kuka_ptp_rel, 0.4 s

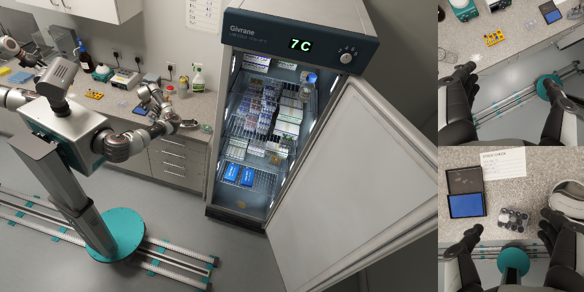R joints 71 7 -76 72 -126 78 -40, 640 58 96, 35 13 -93, 21 -98 -5, 100, tips 0 -60 145, 23 58 146, 0 58 146, -23 57 147. L joints 63 127 -62 108 -56 65 -127, 337 593 355, 47 -15 -87, -31 -95 0, 118, tips 0 68 145, 23 -67 147, 0 -67 146, -23 -67 146. Torso joints 819. Base. Camera -364 -916 1242, 62 26 -74, 48 -87 9

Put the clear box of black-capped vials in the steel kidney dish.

R: PTP_REL {A1 1.42, A2 -5.04, A3 0.01, A4 -5.53, A5 -1.96, A6 7.50, A7 13.85}
R: GRIP(100.6)
L: GRIP(117.8)
